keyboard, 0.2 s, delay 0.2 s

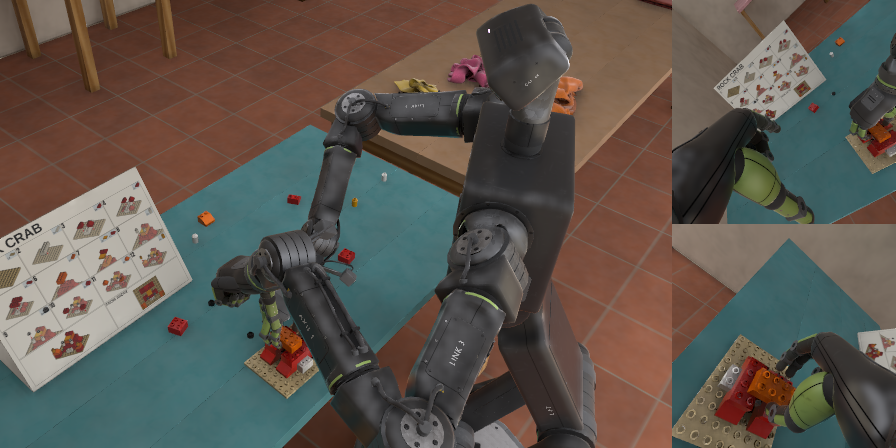R -67 1090 909, -2 100 0, -68 -1 -74, 40, tips 15 19 124, 24 74 125, 6 74 125, -10 40 66, -22 39 60. L -112 829 746, 0 100 0, 75 0 -66, 72, tips 15 12 123, 15 -105 124, 6 -44 74, -10 -40 66, -22 -40 59. Base. Camera 1164, 2 65 76, 100 -4 0

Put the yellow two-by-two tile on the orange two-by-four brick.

R> a1 r3 L> x1
